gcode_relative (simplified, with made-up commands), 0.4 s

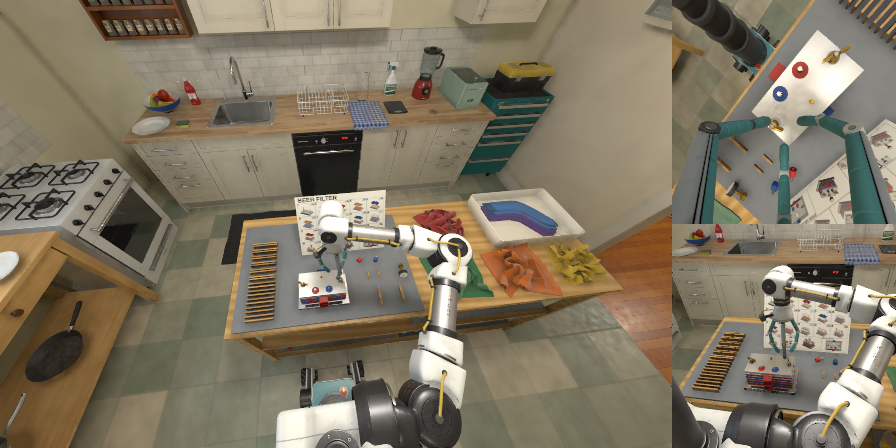R 479 -56 171, -20 -2 -98, 96 18 -20, 46, tips 0 -29 199, 25 15 199, -25 15 199. Base. Camera 85 -14 1007, 60 -7 -80, -11 -99 0

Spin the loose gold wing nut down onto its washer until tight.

G91 G1 X5.2 Y15.4 Z-0.4 A3.4 B-10.9 C22.3 S46.0
